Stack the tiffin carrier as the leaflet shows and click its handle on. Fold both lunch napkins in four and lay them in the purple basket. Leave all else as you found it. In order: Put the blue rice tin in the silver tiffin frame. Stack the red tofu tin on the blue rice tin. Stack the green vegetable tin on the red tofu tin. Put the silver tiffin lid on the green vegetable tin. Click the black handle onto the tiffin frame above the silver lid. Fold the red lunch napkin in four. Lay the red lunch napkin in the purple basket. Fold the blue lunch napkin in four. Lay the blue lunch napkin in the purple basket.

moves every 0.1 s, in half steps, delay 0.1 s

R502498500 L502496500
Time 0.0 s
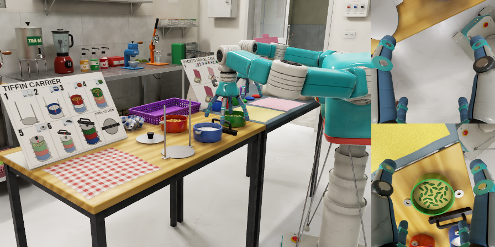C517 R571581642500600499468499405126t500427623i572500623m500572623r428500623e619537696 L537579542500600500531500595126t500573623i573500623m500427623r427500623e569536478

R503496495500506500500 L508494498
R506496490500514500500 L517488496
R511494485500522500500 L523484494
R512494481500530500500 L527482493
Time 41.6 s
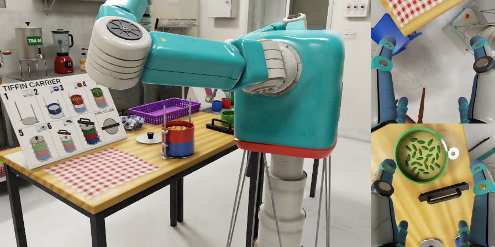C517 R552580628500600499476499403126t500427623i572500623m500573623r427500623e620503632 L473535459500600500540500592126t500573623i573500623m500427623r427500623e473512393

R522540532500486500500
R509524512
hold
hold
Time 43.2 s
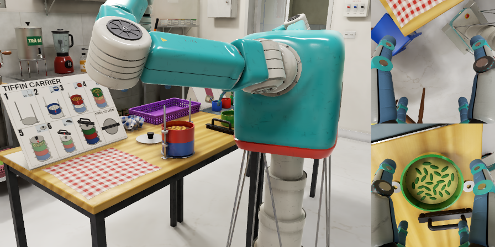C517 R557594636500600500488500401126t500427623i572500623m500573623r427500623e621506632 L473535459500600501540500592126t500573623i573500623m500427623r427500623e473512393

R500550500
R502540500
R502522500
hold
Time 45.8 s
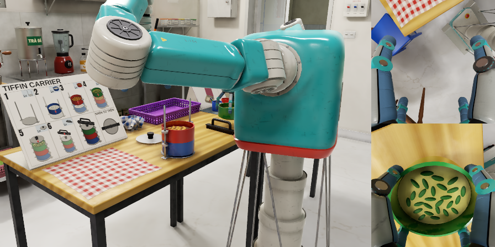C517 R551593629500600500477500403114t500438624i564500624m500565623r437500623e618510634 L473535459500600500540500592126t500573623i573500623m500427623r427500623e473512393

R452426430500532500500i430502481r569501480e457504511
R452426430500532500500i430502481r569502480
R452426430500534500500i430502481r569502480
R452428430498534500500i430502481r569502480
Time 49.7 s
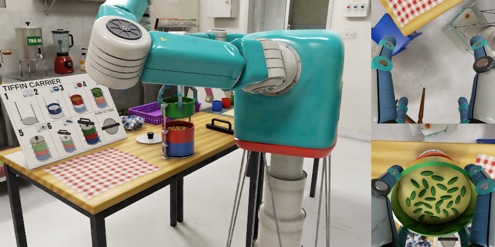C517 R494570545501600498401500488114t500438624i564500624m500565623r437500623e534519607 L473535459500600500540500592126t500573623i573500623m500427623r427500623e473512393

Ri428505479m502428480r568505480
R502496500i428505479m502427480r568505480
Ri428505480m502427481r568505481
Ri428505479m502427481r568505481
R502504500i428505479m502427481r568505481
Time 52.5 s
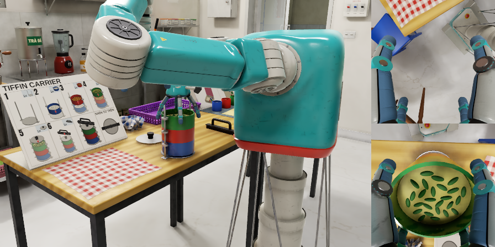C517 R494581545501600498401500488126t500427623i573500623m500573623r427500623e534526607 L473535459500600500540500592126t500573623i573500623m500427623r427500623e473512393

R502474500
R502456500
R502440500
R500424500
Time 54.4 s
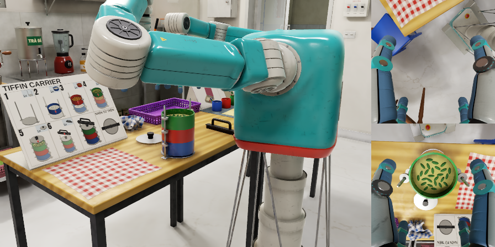C517 R494554545501600498401500488126t500427623i573500623m500572623r427500623e534512606 L473535459500600500540500592126t500573623i573500623m500427623r427500623e473512393

R477524530500494500500t500512500i488500500m500487500r512500500
R462538546502492500500t500511500i489500500m500488500r511500500
R452542557502488500500t500508500i490500500m500489500r511500500
R446532565500488502500t500506500i490500500m500488500r511500500e504514507
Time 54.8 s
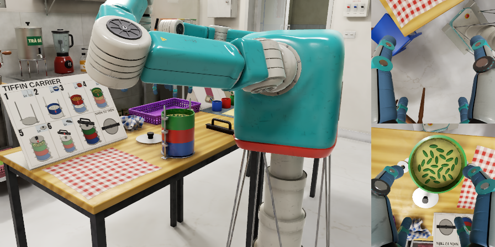C517 R488561553501600499401501483107t500439623i561500624m500559623r439500623e534515607 L473535459500600500540500592126t500573623i573500623m500427623r427500623e473512393

R443522568500488502500t500505500i490500500m500488500r511500500e506508507
R446530565500486502500t500506500i490500500m500488500r511500500e495514497
R450546558502486500500t500507500i490500500m500488500r511500500
R459562549502488500500t500508500i489500500m500489500r511500500
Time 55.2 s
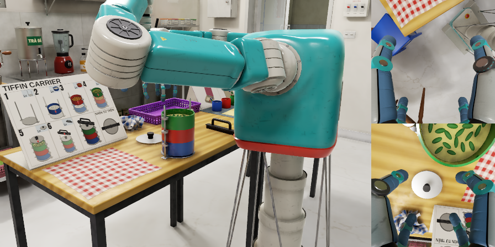C517 R475568567501600499404500473085t500447623i549500624m500546623r452500623e535518608 L473535459500600500540500592126t500573623i573500623m500427623r427500623e473512393

R467572541500488502500t500508500i489500500m500495500r506500500
R470578536500488502500t500508500i495500500m500496500r505500500
R473576533502488501500t500509500i495500500r504500500
R482562521502492501500t500503500i492500499m500492499r508500499
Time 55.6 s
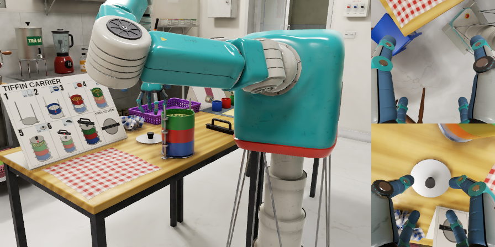C517 R467585576501600500406501465068t500457624i539500624m500538623r461500624e533526606 L473535459500600500540500592126t500573623i573500623m500427623r427500623e473512393

R492544510500496502500t500517496i472500491m500473491r528500491
R499522502t500504499i495500499m500496499r505500499
Rt500501500i507500501m500507501r494500501
R500498500
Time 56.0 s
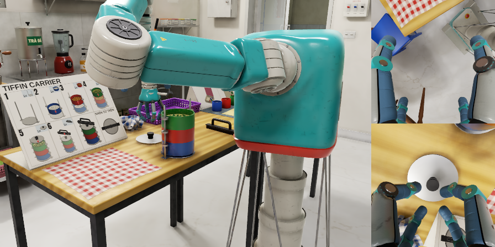C517 R465594578500600500408500462043t500467622i524500621m500524620r475500620e533532604 L473535459500600500540500592126t500573623i573500623m500427623r427500623e473512393

Rm500509502
R502496500
R502498500t500504500i495500500m500496500r504500500
R502514500i495500500m500495500
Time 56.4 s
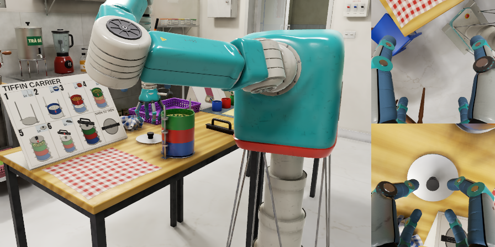C517 R465594579500600500408500462058t500464623i536500623m500536623r465500623e533532604 L473535459500600500540500592126t500573623i573500623m500427623r427500623e473512393

R500534500t500505500i495500500m500495500
R500550502t500504500i495500500m500495500r504500500
R500558502t500501500i499500500m500499500r501500500
R500552500t500510497i484500495m500485495r515500495e495522487
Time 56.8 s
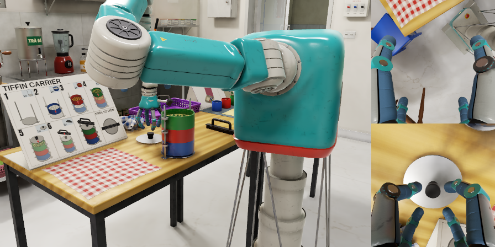C517 R465603579500600500407500462047t500470623i530500623m500530623r470500623e533536603 L473535459500600500540500592126t500573623i573500623m500427623r427500623e473512393

R500536498t500502500i498500500m500498500r502500500
R500516500t500510497i485500495m500486495r514500495
Rt500497501i505500502m500505502r495500502
Rt500497501i506500502r495500502
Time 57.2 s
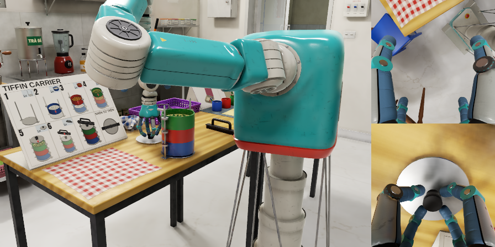C517 R465610579500600500408500462030t500477621i520500621m500521620r479500620e532540601 L473535459500600500540500592126t500573623i573500623m500427623r427500623e473512393

Rt500495502i509500503r492500503
R502496500i504500501
hold
Rt500508500i495500500m500492500r508500500
Rt500511500i491500500m500490500r511500500
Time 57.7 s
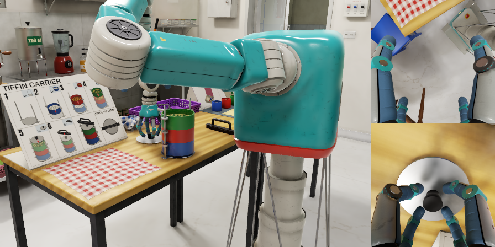C517 R465610579500600500408500462042t500472623i528500623m500527623r472500623e532540601 L473535459500600500540500592126t500573623i573500623m500427623r427500623e473512393

Rt500505499i491500498m500493498r508500498
Rt500517492i473500486m500475487r525500487
Rt500501499i496500499m500498499r502500499
Rt500514494i481500491m500481491r520500490
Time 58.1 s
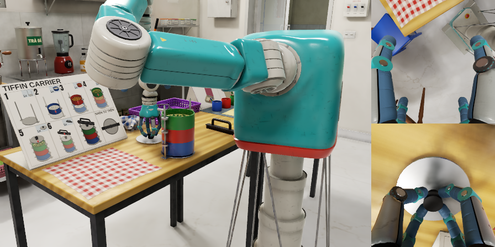C517 R465610579500600500408500462023t500481622i518500622m500518621r482500622e532540601 L473535459500600500540500592126t500573623i573500623m500427623r427500623e473512393

Rt500527483i465500474m500465474r536500473
Rt500535472i457500456m500457457r544500456
Rt500533474i458500459m500458460r542500459
Rt500531476i460500463m500460464r541500463
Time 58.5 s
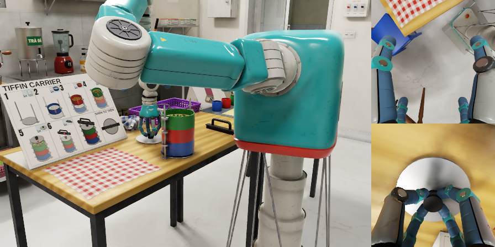C517 R465610579500600500407500462020t500483622i517500621m500517621r483500621e532540601 L473535459500600500540500592126t500573623i573500623m500427623r427500623e473512393

Rt500529478i461500466m500461467r539500466
Rt500528479i462500467m500462468r538500467
Ri463500468r538500468
Rt500528480i463500469m500463469
R502482500
R503456497
R507426494500504500500
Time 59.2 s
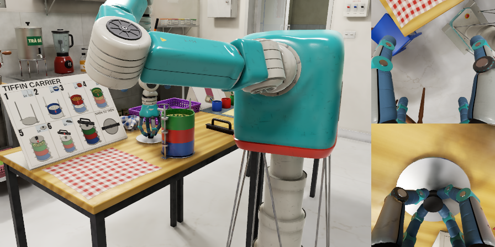C517 R465609579500600500408500462021t500483622i517500622m500517621r483500621e532539601 L473535459500600500540500592126t500573623i573500623m500427623r427500623e473512393

R511404487500508500500m500463470r537500469
R514392482500510500500t500527480
R516390482500510500500
R516390482500510500500e502444510
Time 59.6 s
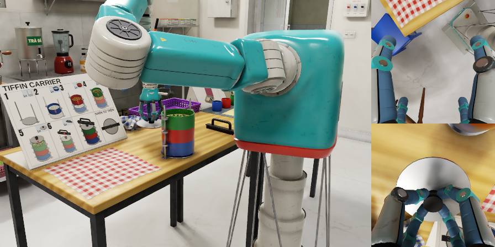C517 R467590577500600500406500466021t500483622i517500622m500517621r483500621e533530605 L473535459500600500540500592126t500573623i573500623m500427623r427500623e473512393

R517390484500510500500e499440504
R526402471500512500500e503448505
R542426453500512500500e508462508
R556448435500512500500
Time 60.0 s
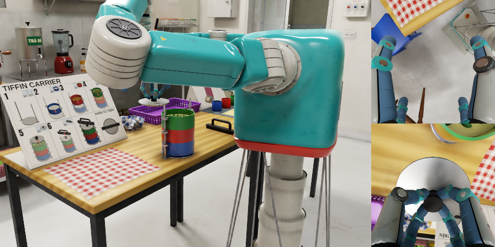C517 R471567572499600500403500474021t500483622i517500622m500517621r483500621e534518607 L473535459500600500540500592126t500573623i573500623m500427623r427500623e473512393

R564466424500512500500
R569476419498510500500
R571474419498510499500
R561480429500510498500
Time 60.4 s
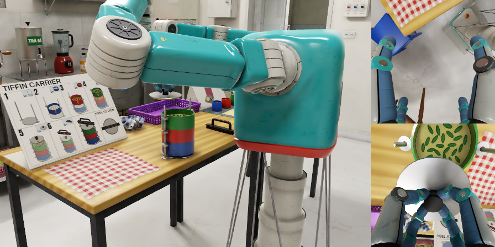C517 R484559556499600500402499483021t500483622i517500622m500517621r483500621e535514608 L473535459500600500540500592126t500573623i573500623m500427623r427500623e473512393

R545494448500506500500
R528502470500504500500
R512500489
hold
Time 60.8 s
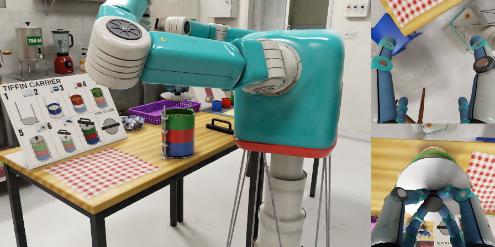C517 R494558545499600500401499488021t500483622i517500622m500517621r483500621e533513606 L473535459500600500540500592126t500573623i573500623m500427623r427500623e473512393

hold
hold
R500522498500500498500
R498546499
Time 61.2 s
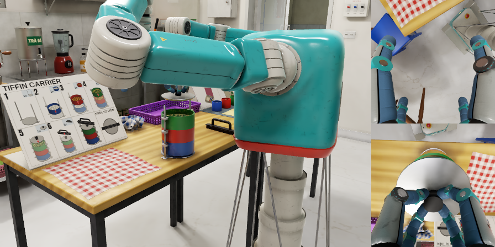C517 R494558545500600500401500488021t500483622i517500622m500517621r483500621e533513605 L473535459500600500540500592126t500573623i573500623m500427623r427500623e473512393

R500554500e498524499
R500552500
R502540500500500500500
R502528500
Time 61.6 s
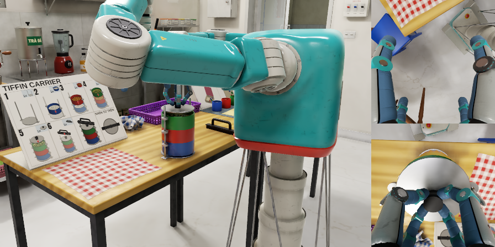C517 R494570545501600500401501488021t500483622i517500622m500517621r483500621e533519605 L473535459500600500540500592126t500573623i573500623m500427623r427500623e473511393

R502512500
hold
Rt500528479i463500468m500462468r538500468
hold
Rt500523486i469500478m500469478r532500478
Rt500508496i488500494m500488494r512500494
Rt500499500i501500500m500501500r499500500
Rt500498500i502500500m500502500r498500500
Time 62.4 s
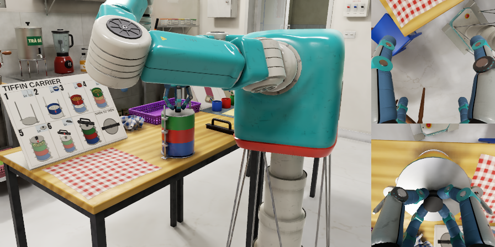C517 R494573545501600500401501488023t500482622i518500622m500518622r482500622e533521606 L473535459500600500540500592126t500573623i573500623m500427623r427500623e473512393

Rt500497500i503500500m500503500r498500500
Rt500497500i503500500m500503500r497500500
Rt500487501i513500501m500513501r486500501
Rt500482501i518500501m500518501r481500501
Ri516500501m500516501
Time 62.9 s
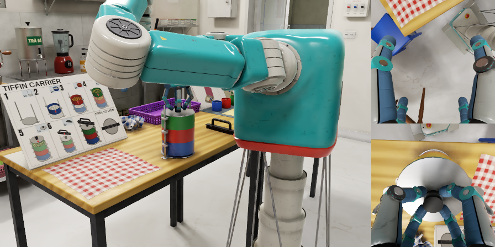C517 R494573545501600500401501488034t500476622i523500622m500523622r477500622e533521606 L473535459500600500540500592126t500573623i573500623m500427623r427500623e473512393

hold
Rt500497500
hold
Rt500499500
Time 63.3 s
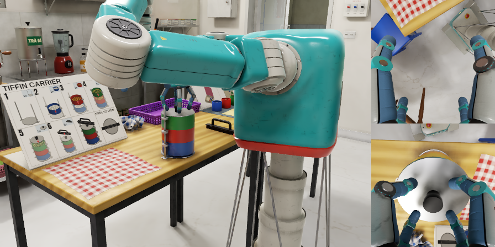C517 R494573545501600500401501488065t500460623i539500623m500539623r461500623e533521606 L473535459500600500540500592126t500573623i573500623m500427623r427500623e473512393

Ri501500500m500501500
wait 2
R502496500
R502482500
R502462500
R502440500
R502428500
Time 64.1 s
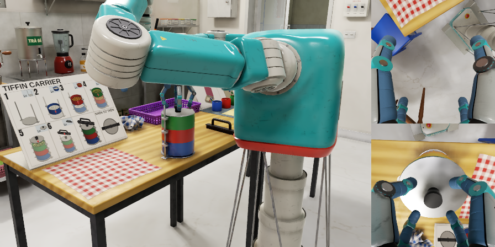C517 R494569545501600500401501488066t500460623i539500623m500539623r461500623e533519605 L473535459500600500540500592126t500573623i573500623m500427623r427500623e473512393

R502434500500498502500
R502448500
R502470500
hold
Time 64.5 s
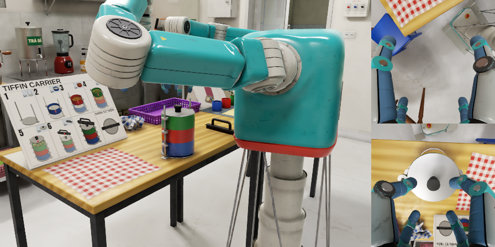C517 R494556545500600500401500487066t500460623i539500623m500539623r461500623e533512605 L473535459500600500540500592126t500573623i573500623m500427623r427500623e473512393

R502498500
hold
R504498501
R514500513500492500500
R524500529500482500500
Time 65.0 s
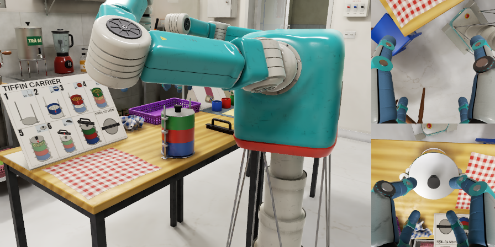C517 R494555545500600500401500487066t500460623i539500623m500539623r461500623e533511605 L473535459500600500540500592126t500573623i573500623m500427623r427500623e473512393

R534500545500472500500
R540500554500466500500
R543502557500466500500
R543500557500466500500
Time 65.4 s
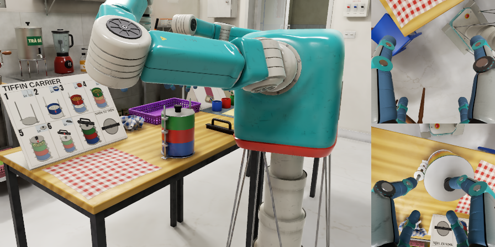C517 R500556554500600500405500468066t500460623i539500623m500539623r461500623e540513614 L473535459500600500540500592126t500573623i573500623m500427623r427500623e473512393

R543498557500464500500
R543500557501464498500
R543504555501464498500
R542508553500464500500
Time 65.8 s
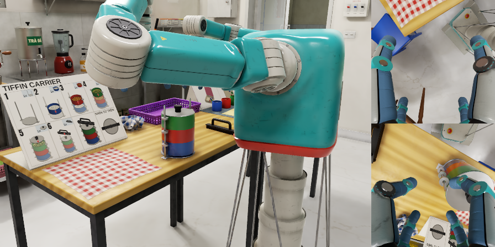C517 R510556567500600500417500444066t500460623i539500623m500539623r461500623e552514624 L473535459500600500540500592126t500573623i573500623m500427623r427500623e473512393

R540514552500464500500
R540520552500464500500
R539528550500464498500
R537532551500466498500
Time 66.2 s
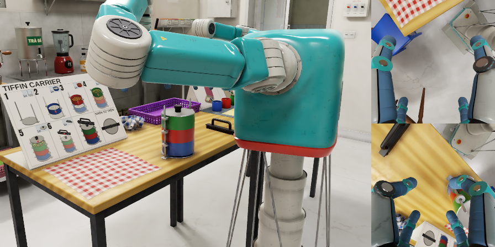C517 R518560578500600500435500424066t500460623i539500623m500539623r461500623e567516632 L473535459500600500540500592126t500573623i573500623m500427623r427500623e473512393

R537532551500466500500
R539532548500464500500
R539534548500464500500
R537534549500464500500
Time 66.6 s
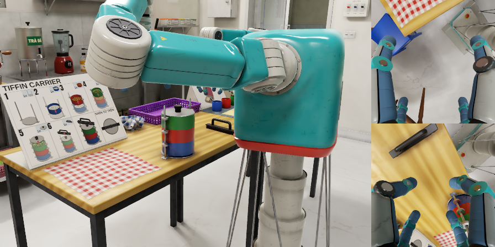C517 R526567590500600500457500410066t500460623i539500623m500539623r461500623e581518636 L473535459500600500540500592126t500573623i573500623m500427623r427500623e473512393

R537532551500464500500
R537532551500464500500
R537532549500464500500
R536534545500466500500
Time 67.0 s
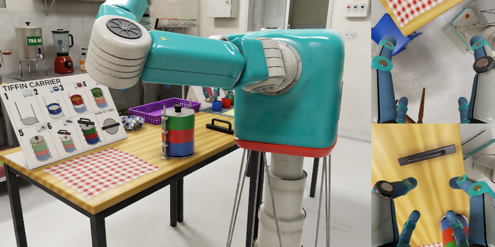C517 R534575601500600500483500401066t500460623i539500623m500539623r461500623e596517638 L473535459500600500540500592126t500573623i573500623m500427623r427500623e473512393

R527536533500476500500
R515536521502486500500
R506522509500492500500
R502506501
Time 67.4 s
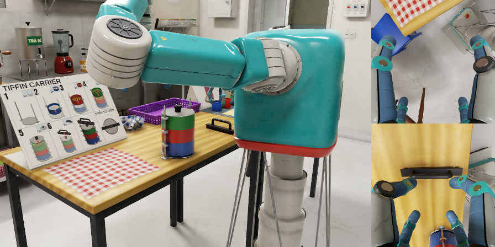C517 R539584608500600500502500400066t500460623i539500623m500539623r461500623e605516637 L473535459500600500540500592126t500573623i573500623m500427623r427500623e473512393

hold
R502498500
R500502500t500503500i497500500m500497500r503500500
R500524502t500509498i487500497m500487497r513500497e496508501
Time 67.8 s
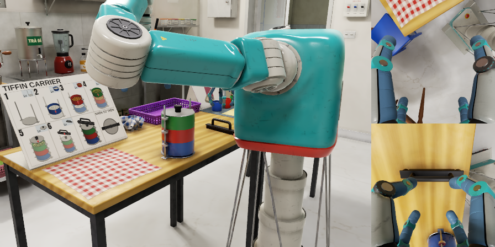C517 R540585609500600500503500400066t500460623i539500623m500539623r461500623e605516637 L473535459500600500540500592126t500573623i573500623m500427623r427500623e473512393

R503550503t500503500i497500500m500497500r503500500e490518500
R503570505t500511497i484500496m500485496r516500496
R503578505t500497501i504500501m500504501r496500501
R503570503
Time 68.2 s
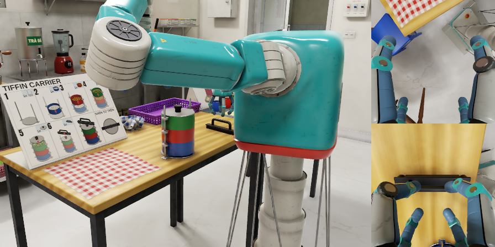C517 R540597610500600500503500400046t500469622i528500621m500529621r472500621e604520638 L473535459500600500540500592126t500573623i573500623m500427623r427500623e473512393

R502556501m500508502
R502548500
R502540500
R502522500
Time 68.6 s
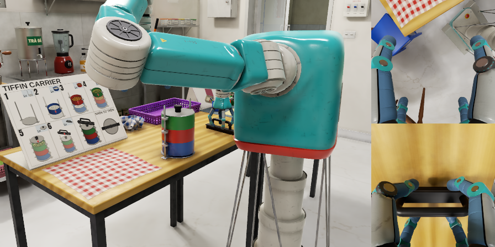C517 R540610610500600500503500400059t500464623i536500623m500536623r465500623e602528638 L473535459500600501540500592126t500573623i573500623m500427623r427500623e473512393

hold
R500498500
hold
Rt500504500i496500500m500496500r503500500
Rt500512500i489500500m500489500r511500500
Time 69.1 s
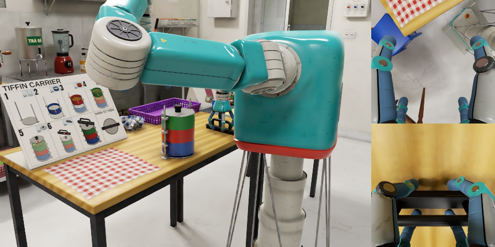C517 R540612610500600500503500400059t500464623i536500623m500536623r464500623e601530638 L473535459500600500540500592126t500573623i573500623m500427623r427500623e473512393

Rt500512500i489500500m500489500r511500500
Rt500512500i488500500m500488500r511500500
Rt500505500i493500500m500490500r510500500
Rt500505500i495500500m500495500r504500500
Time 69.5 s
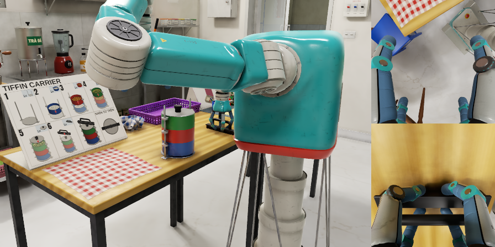C517 R540612610500600500503500400034t500477623i524500623m500524623r475500623e601530638 L473535459500600500540500592126t500573623i573500623m500427623r427500623e473512393

Rt500502499i498500499m500498499r501500499
Rt500517491i477500488m500478488r522500488
Rt500529481i461500472m500461471r539500472
Rt500535473i456500459m500455458r545500459
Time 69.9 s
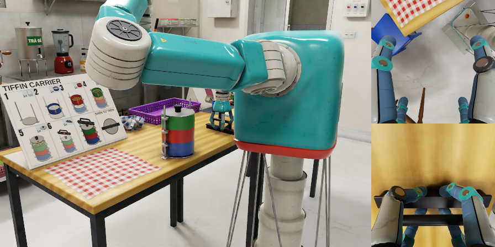C517 R540612610500600500503500400028t500480622i521500622m500521622r478500622e601530638 L473535459500600500540500592126t500573623i573500623m500427623r427500623e473512393

Rt500534473i456500458m500455457r545500458
Ri456500457m500455456r545500457
hold
Rt500533474
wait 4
R501492498
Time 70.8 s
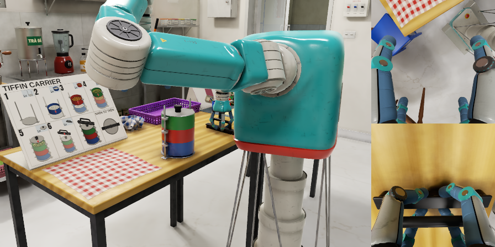C517 R540612610500600500503500400026t500481621i520500622m500521622r478500622e601530638 L473535459500600500540500592126t500573623i573500623m500427623r427500623e473512393

R499472494502504500500
R493446489502508500500
R482432476500520500500
R474428461500530500500
